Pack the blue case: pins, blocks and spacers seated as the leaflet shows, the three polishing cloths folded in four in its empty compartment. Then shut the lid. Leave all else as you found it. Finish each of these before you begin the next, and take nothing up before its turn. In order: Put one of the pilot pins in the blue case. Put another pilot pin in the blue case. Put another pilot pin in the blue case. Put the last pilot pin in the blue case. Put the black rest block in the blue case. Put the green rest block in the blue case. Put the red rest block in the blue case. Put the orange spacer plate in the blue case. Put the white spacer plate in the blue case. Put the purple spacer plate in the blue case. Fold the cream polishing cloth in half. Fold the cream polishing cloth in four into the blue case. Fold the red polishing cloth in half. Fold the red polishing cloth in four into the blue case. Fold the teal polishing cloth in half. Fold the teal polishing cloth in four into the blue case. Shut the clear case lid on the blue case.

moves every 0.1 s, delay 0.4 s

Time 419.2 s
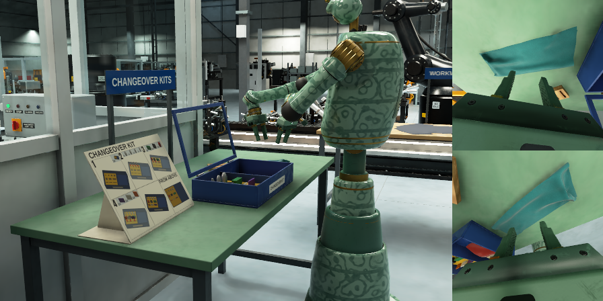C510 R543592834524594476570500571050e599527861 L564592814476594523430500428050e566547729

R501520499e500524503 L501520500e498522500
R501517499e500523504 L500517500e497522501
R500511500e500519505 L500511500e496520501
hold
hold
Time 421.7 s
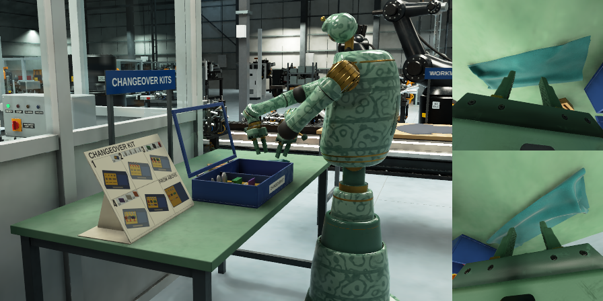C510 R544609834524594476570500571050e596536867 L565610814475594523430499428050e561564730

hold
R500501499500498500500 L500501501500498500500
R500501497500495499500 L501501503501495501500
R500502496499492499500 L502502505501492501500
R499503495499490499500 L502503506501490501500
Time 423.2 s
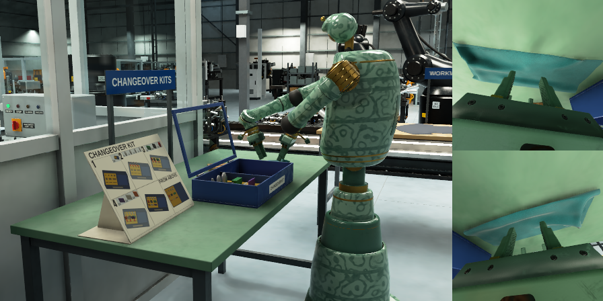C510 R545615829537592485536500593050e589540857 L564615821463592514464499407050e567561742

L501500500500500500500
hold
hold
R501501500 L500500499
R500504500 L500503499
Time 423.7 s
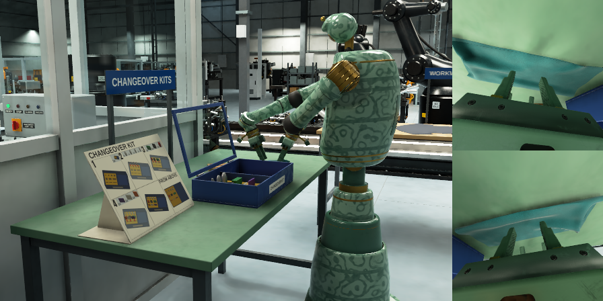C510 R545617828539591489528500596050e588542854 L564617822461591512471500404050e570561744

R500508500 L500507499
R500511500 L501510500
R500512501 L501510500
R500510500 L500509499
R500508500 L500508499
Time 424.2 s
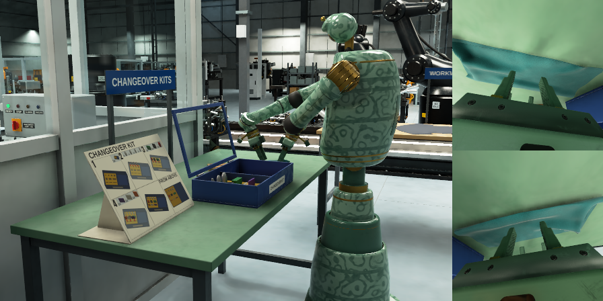C510 R545618828539591488529500596050e588542854 L564618821461591512471500404050e570561744

R500506500 L500506500
R500504500 L501503500
R500502499 L501502500
R500502499 L500502500
R500502500 L500502500
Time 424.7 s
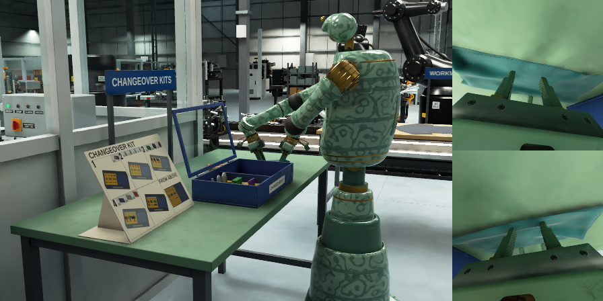C510 R545624828539591488529500596050e588545851 L564623821461591512471500404050e571562744

R500503500 L500502499
L501502500
R501502500 L501502500
R501503500 L501502500
R500503500 L500503500
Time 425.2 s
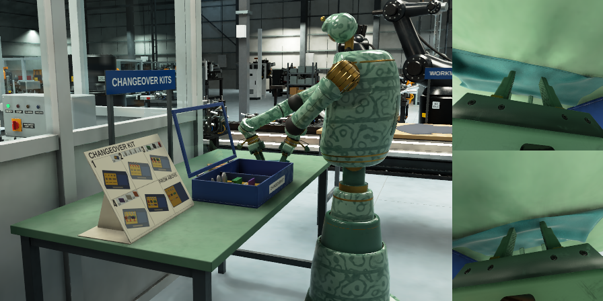C510 R545626828539591488529500596050e588546849 L564625821461591512471500404050e572562745

R501503500 L500503500
hold
hold
hold
hold
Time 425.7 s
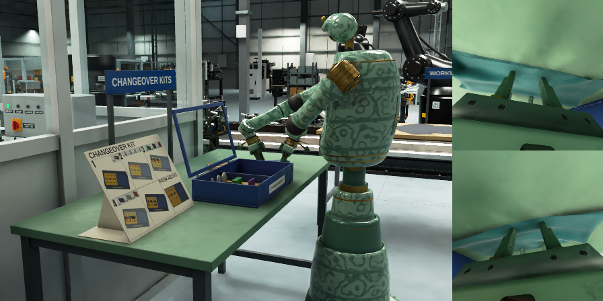C510 R545626828539591488529500596050e588547849 L564626822461591512471500404050e572562745

R501503500501500500493 L500503499499500500493
L500502499
R501503501500500500493 L500502499500500499493
R501502501 L499502499500500499493
R501502501501500499493 L499503499499500500493
L499502499499500500493
R501503501500500500493 L500502499499500500493
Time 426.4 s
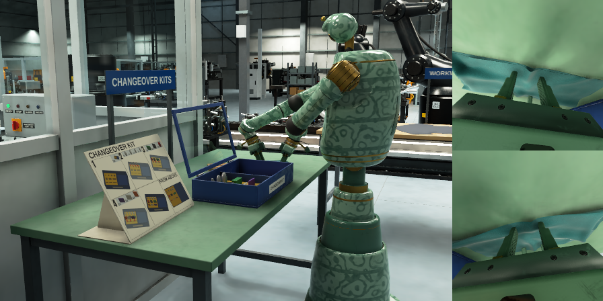C510 R545626828539592489529500596043e588547849 L564626822461591512471500404043e572562745

L500502499500500500493
R501503501501500500493 L500503500500500500493
R501502501
R501502501500500500494 L500502499499500500493
R501503501
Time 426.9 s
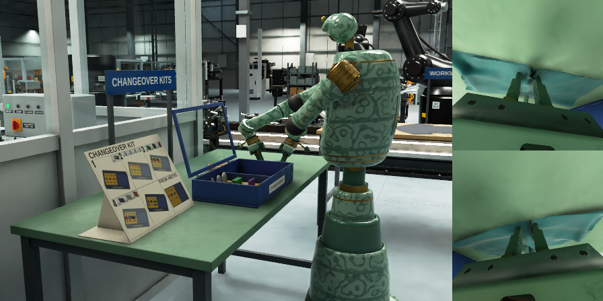C510 R545626828539591488529500596022e588547849 L564626821461591512471500404025e572563745

R501503501500500500497 L500503500500500500496
hold
R501502500501500500497 L499502499500499499497
hold
R501503500 L500503500500500500497
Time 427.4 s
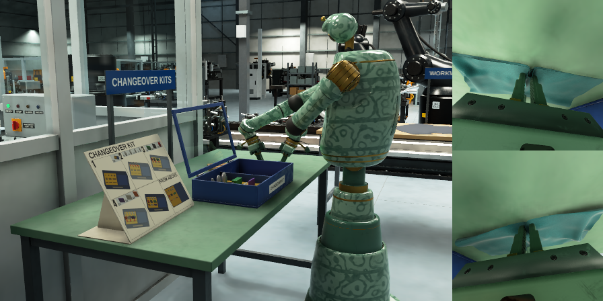C510 R545626828539591488529500596009e588547849 L564626821461591512471500404012e572563745

hold
L500502499
hold
R501502500
L500503499
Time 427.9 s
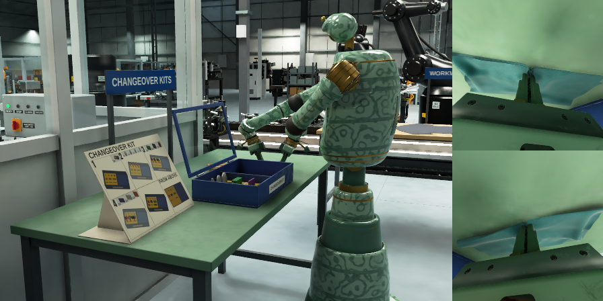C510 R545626828538592489529500596002e588547849 L564626822461591512471500404003e572563745

hold
R501503500
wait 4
R501501500 L500501499
R501496500e504501497 L500496500e501493500
R500487500e506497493 L500488500e502484501
R500479499e506490491 L501479500e503478500
R501474499e506486494 L501473499e500475500
R501474499500500500500e505484495 L500474499e498474500
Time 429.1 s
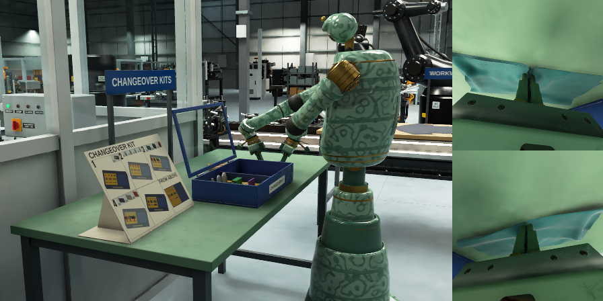C510 R545626828538592489529499596002e588547849 L564626821460591512471500404003e572563744

R500478500e503484493 L499478499e500475501
R500481500e502483491 L500480500e502476501
R500480500e502483492 L501479500e503477501
R500479499e502483493 L501479500e502478500
R501481500e502484493 L501481500e502478500
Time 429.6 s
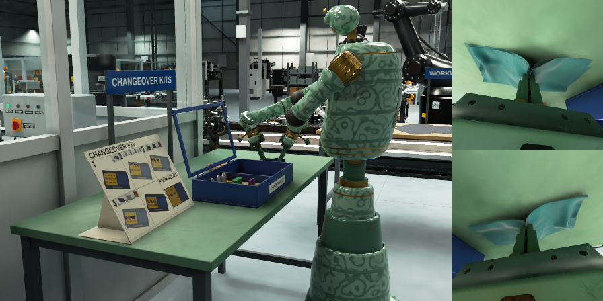C510 R545615828538592489529500596002e591541846 L564615821461591512471500404003e572552744

R501481500e502484492 L500481500e500475502
R500483499e501484489 L500483499e500474502
R500489499e500487488 L501489499e502480502
Re500495492 Le503492501
L500499500
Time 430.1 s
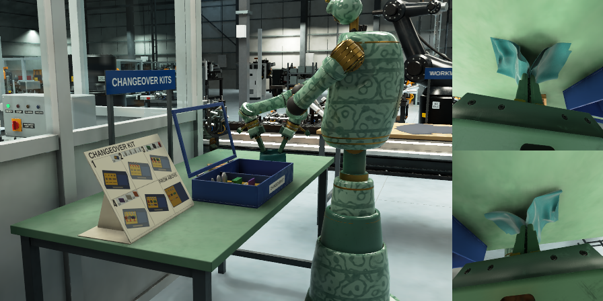C510 R545606828539591488529500596002e592532842 L564605821461591512471500404003e573539745

hold
hold
hold
hold
Re498496504
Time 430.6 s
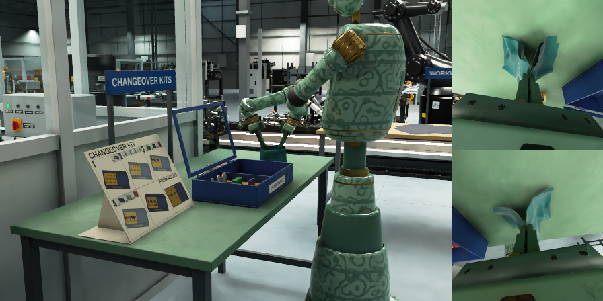C510 R545600828539591489529500596002e592528837 L564599821461591512471500404003e574532745

Re497491507
Re496489508
R501499500e495488507
Re495488506
Re495488505
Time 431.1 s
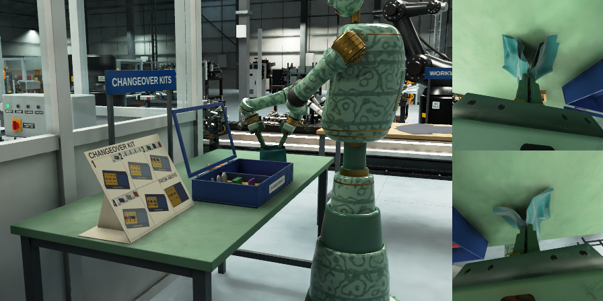C510 R545600828539592489529500596002e592527838 L564599821461591512471500404003e574532745

Re494489504
R500499501e494488503
Re495491501
hold
hold
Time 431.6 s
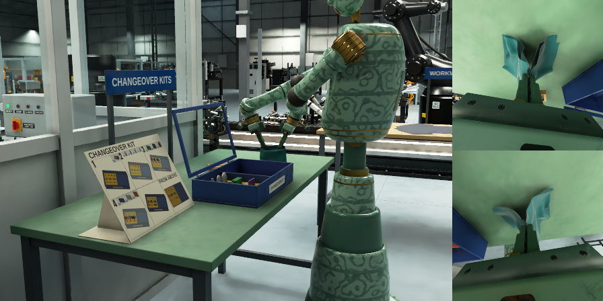C510 R545600828539592489529500596002e590521841 L564599821461591512471500404003e574532745

hold
hold
R501495499500501500500 L500495499
R501489499500502500500 L500489498500502500500
R501483500500504500500 L499483497500504500500
R501479500500506500500 L498479496499506500500
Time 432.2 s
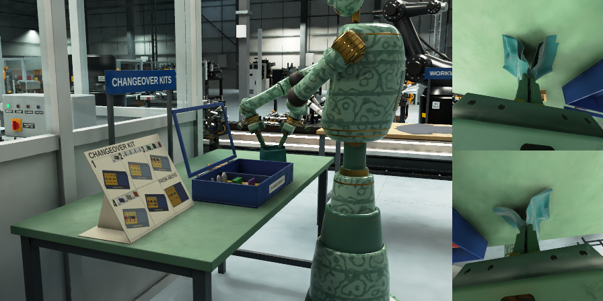C510 R545600828539591488529500596002e588517842 L564599821461591512471500404003e574532745

R501475500500510499500 L496476494499509500500
R501474500500514499500 L496475492500513500500
R501479499499516500500 L495479491500516499500
R501484499499517500500 L495485490499517499500
R501489500500517499500 L494489490499517500500e480491482
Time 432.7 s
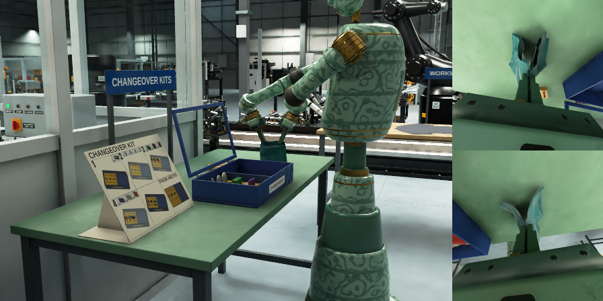C510 R545595828538592487533500594002e589514848 L564594820461591514467500406003e570531742

R501491500500517499500 L494491491500517500500
R501492500500516500500 L493492491500517500500
R502492499500516500500e510491515 L493493491500516500500
R502493498499517500500 L493493491500516499500
R502494498499517500500 L493494491500517499500
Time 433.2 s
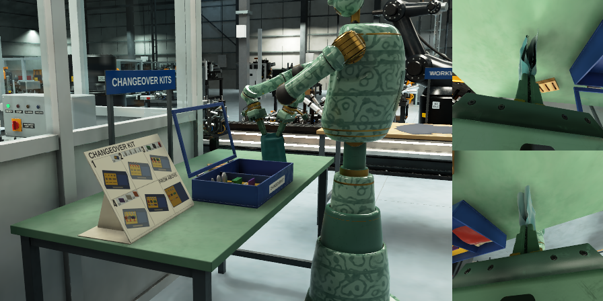C510 R545584828533592476560500580002e593509858 L561583815467591524441500419003e559527733

R502494498500517500500 L492494491500517500500
R502493497500517500500 L492494491500517500500
R502493496500517500500 L491493491500517500500
R501492496500516500500 L490492491500516500500
R501492495499516500500 L490492491500516499500
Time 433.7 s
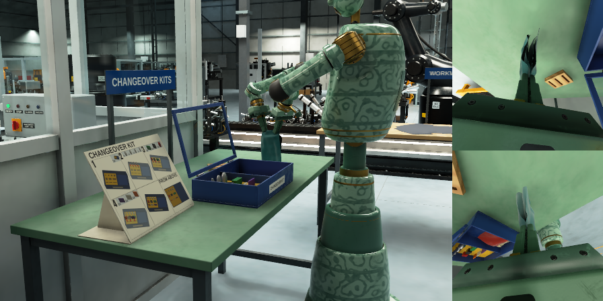C510 R546580827524591467581500558002e598505865 L557579811476591533419500442003e551524723

R500491494499517500500 L489491491500517499500
R500490493500517500500 L488490490500517500500
R499490492500516500500 L488490490500517500500
R498489490500516500500 L487489490500517500500
R498488489500517500500e503489505 L486488489500517500500
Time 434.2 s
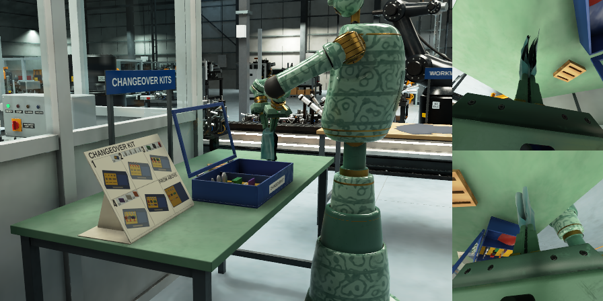C510 R547576825512591462595500531002e603503871 L552575806487591539405500469003e546520714

R496487487500517500500 L484488486500517500500
R494487484500517500500 L483488484500517499500
R492489479500516500500 L481489480500516499500
R490490475500514500500 L479490476500514500500
R488492472500511500500 L480492474500512500500
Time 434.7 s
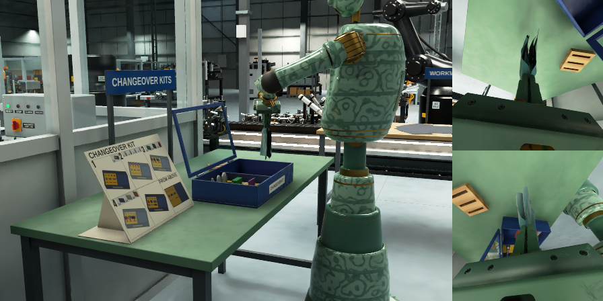C510 R546571821500592460600500499002e607499875 L545570801500591541400500500003e542514706

R487494470500509500500 L481494472499509500500
R486496470500507500500 L482496471499507500500
R485497470500505501500 L482499470500505500500
R485499469500504501500 L483500470500504500500
R485500469500503501500e479497477 L483500469500503501500
